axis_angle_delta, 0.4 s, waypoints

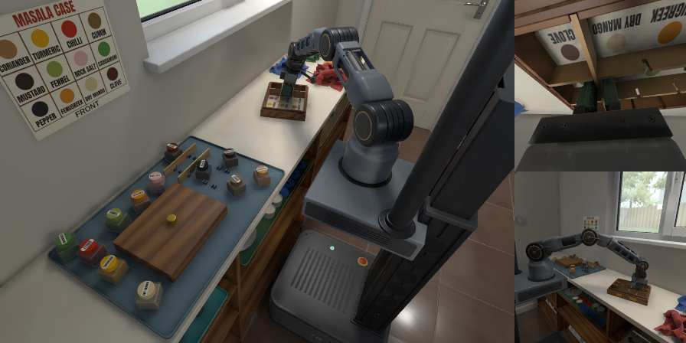R 508 -431 35, 16 6 -99, -32 95 0, 14. Base. Camera 46 734 703, 33 -64 -69, -88 -48 2

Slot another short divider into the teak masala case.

position: 0.0 0.4 3.1; rotation: 0.04 0.07 1.00 0.5
base: 0.0 0.0 0.0
